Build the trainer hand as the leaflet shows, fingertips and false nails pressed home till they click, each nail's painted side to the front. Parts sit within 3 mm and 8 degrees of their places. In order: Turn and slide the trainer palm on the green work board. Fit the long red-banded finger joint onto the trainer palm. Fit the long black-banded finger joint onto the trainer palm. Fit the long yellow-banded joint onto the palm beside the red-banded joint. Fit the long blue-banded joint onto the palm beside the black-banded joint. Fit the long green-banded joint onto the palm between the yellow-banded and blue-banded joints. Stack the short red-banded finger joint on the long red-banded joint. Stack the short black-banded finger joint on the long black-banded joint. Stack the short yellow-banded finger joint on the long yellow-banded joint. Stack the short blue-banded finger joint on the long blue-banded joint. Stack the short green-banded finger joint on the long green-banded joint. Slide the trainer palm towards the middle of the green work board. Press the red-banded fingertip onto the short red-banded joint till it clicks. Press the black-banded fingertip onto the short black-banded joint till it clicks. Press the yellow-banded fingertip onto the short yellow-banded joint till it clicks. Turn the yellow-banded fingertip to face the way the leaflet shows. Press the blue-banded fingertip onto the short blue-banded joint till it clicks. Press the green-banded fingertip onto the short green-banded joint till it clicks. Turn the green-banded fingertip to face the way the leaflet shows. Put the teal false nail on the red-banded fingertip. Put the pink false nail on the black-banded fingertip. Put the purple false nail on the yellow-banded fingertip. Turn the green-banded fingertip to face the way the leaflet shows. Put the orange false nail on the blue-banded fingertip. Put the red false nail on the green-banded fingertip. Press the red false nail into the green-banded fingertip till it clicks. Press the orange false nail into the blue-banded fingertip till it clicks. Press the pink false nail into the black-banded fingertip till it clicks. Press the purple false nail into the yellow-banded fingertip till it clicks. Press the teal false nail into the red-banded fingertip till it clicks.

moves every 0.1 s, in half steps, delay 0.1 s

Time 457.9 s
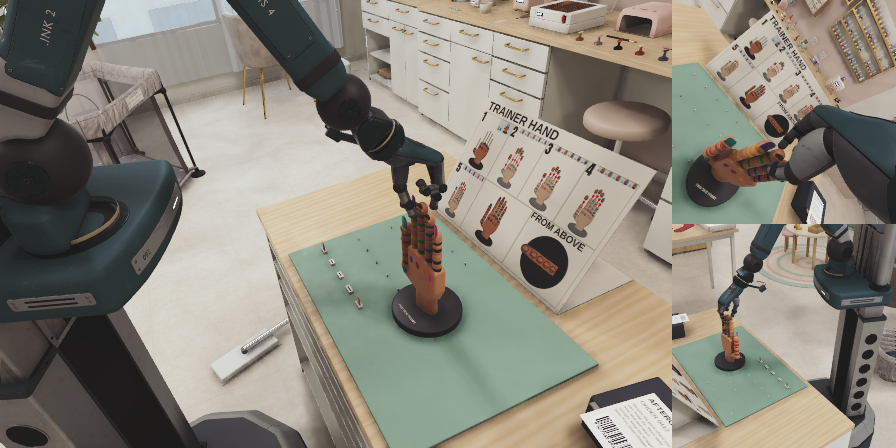C536 R519607407507599485591500542013t515527624i516568626m506543573e440484388

R500496498
R500480500
R500462500
R502458496498500504500
R505466490497502510500
R508484481496502518500
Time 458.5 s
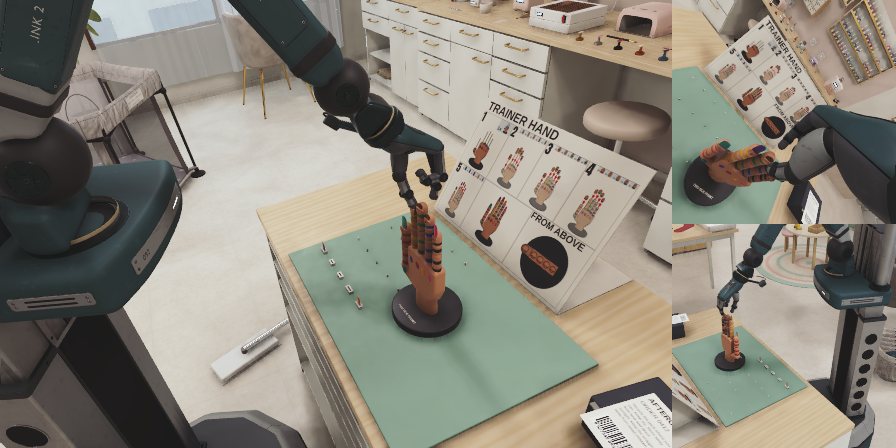C536 R519601406506599484591502542013t515527624i516567626m506543574e435481387

R510498473494504525500
R511506467493506531500
R513508465493506533500
R513508465493506533500
R513508463495506533500
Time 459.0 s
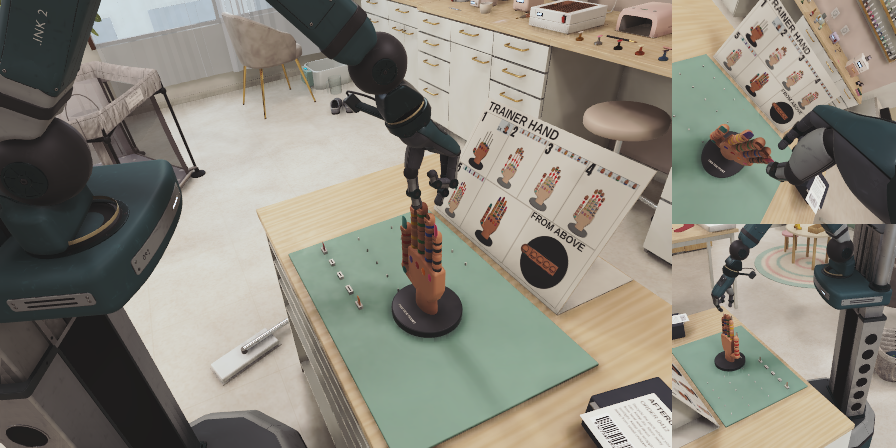C536 R521601399481596479589526538013t515527624i516567626m506543574e442485385

R511508463495506533500
R511508465497504530500
R508506473496504526500
R504504480498502518500
R503502488499502510500
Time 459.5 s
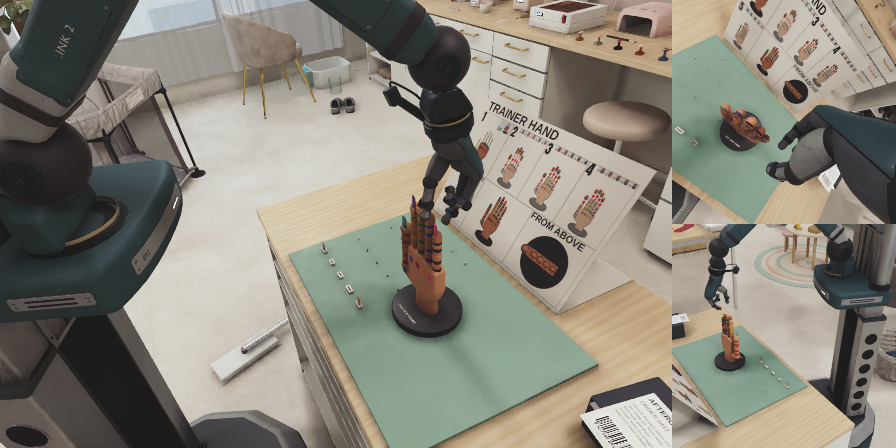C536 R522602391456587477580550532013t515527624i516567626m506543574e452493383

R502500496
R500500500500500500500
hold
hold
Rt505492500i503496500m499499495
Ri503492498
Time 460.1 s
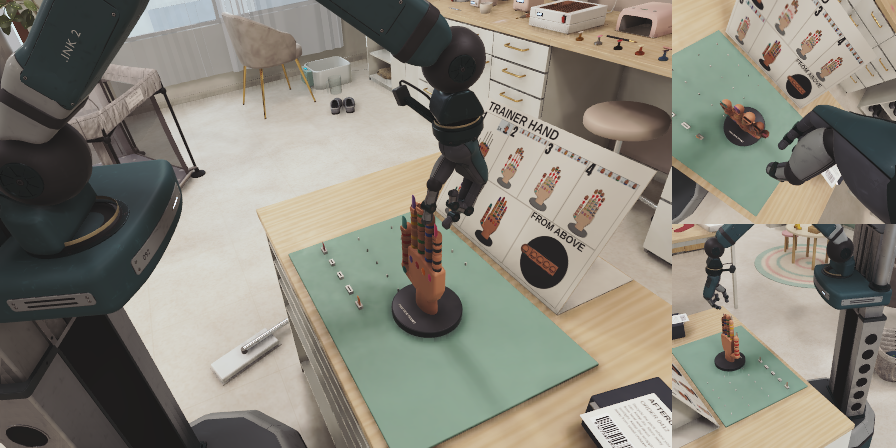C536 R523602390453585477579552532013t515527624i516567626m506543574e452493383

Ri502492498
Ri502492498m500499496
Ri501492497m500499496
Ri501492497
Ri501492497m500499497
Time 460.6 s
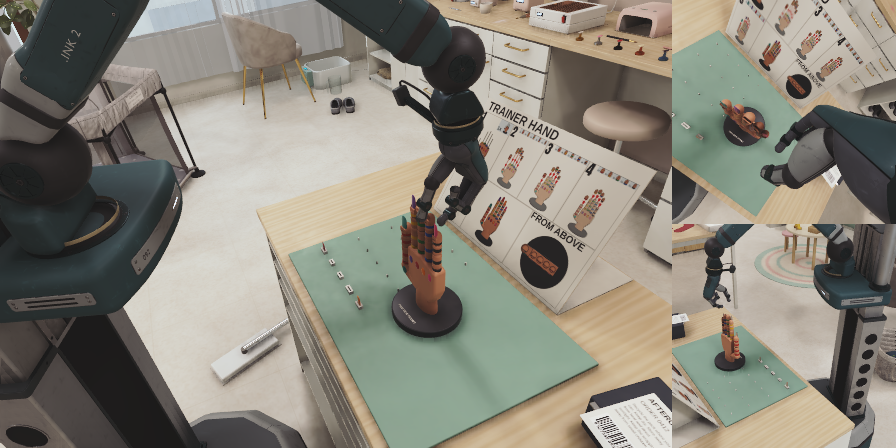C536 R523602390453585477579552532014t520519624i519555623m505541566e452493383

Ri501492496m500499498
Ri501492496
Ri500493496
Ri500495497
hold
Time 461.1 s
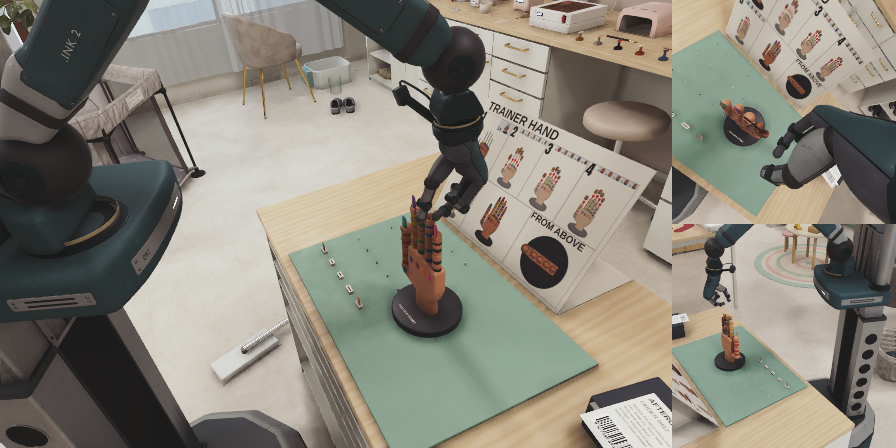C536 R523602390453585477579552532008t520519624i520543617m505540564e452493383

R496500500
R478500502
R456502504500502500500
R430508508500504498500
R415520516502504498500
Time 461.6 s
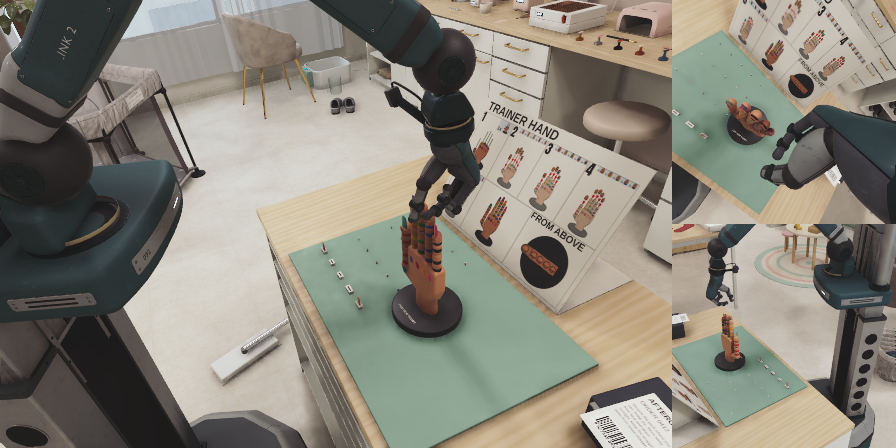C536 R517603390453586478580552531007t520519624i520541616m505540564e447489383

R414540524
R424560529502502498500
R443576535
R457586538502500498500
R471594539
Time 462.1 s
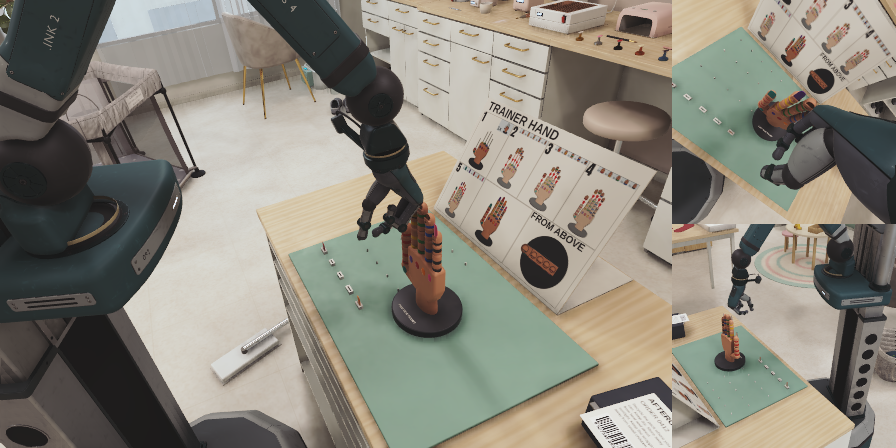C536 R498617397455587479581550531007t520519624i520541616m505540564e446488388

R479596540502500498500
R485596539
R487596539502500498500
R487596539502500498500
R487594537502500496500
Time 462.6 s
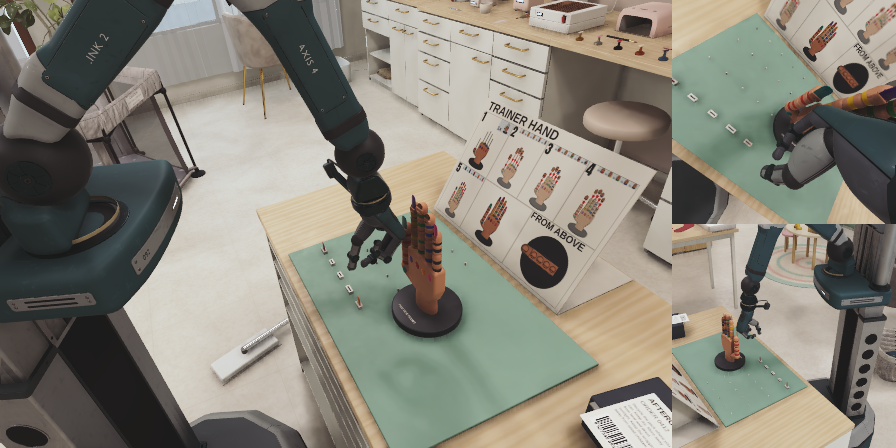C536 R493642407455587481582549532007t520519624i520541616m505540564e459504396

R492580525502500496500
R495562512
R498534504
hold
R500500502
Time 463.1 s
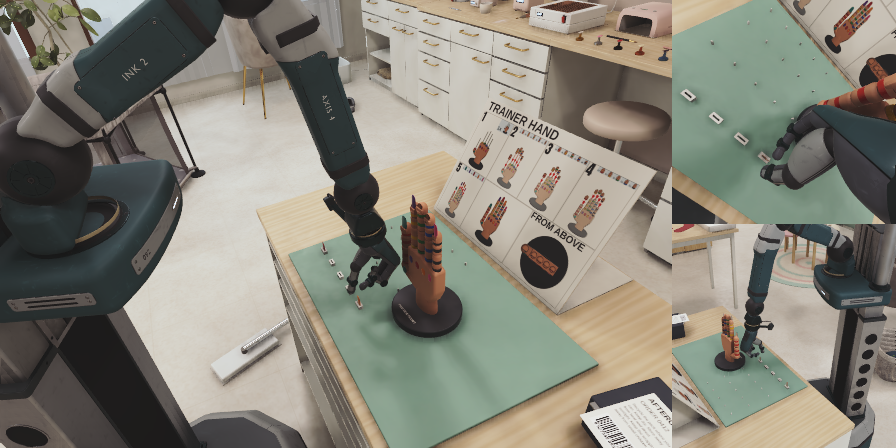C536 R492658412457588482582547532007t520519624i520541616m505540564e465514400

hold
hold
hold
R500514498
R498528498
R496530498
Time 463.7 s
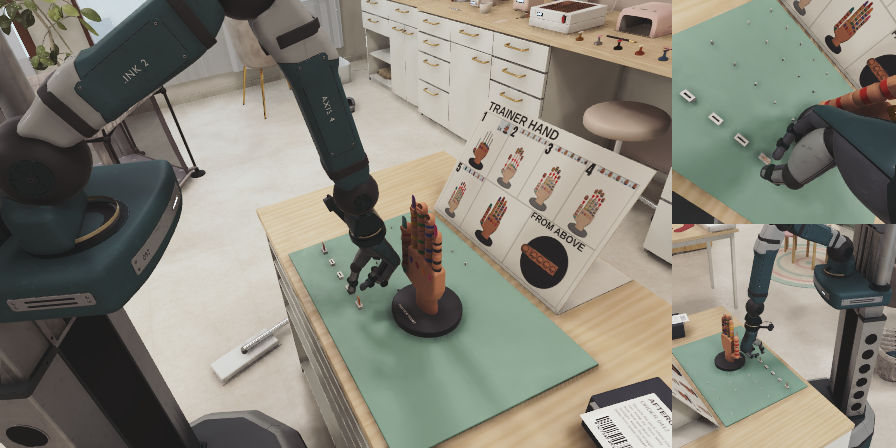C536 R492660412457588482582547532007t520519624i520541616m505540564e467516401

R496522498
R496512498
hold
hold
hold
Rt498502501
